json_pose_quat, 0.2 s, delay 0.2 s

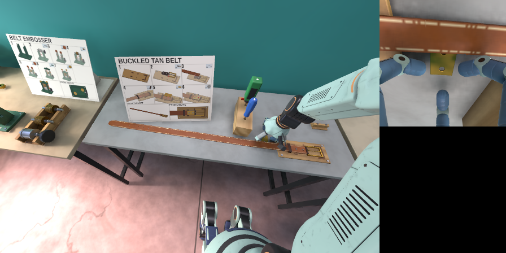R 431 -86 11, 18 1 -98, 43 90 9, 45, tips 0 -32 133, 26 15 133, -26 15 133. Base. Head 9 57. Camera 48 220 607, 53 8 -84, 15 -99 0
{"arm": {"position": [0.431, -0.086, 0.011], "rotation": [0.085, 0.221, 0.971, 0.026], "gripper": 0.045, "thumb": [0.000, -0.032, 0.133], "index": [0.026, 0.015, 0.133], "middle": [-0.026, 0.015, 0.133]}, "base": [0.000, 0.000, 0.000], "head": [0.148, 1.000]}

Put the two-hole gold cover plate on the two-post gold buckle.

{"arm": {"position": [0.431, -0.086, 0.002], "rotation": [0.084, 0.219, 0.972, 0.030], "gripper": 0.039, "thumb": [0.000, -0.030, 0.133], "index": [0.024, 0.014, 0.132], "middle": [-0.024, 0.014, 0.132]}}
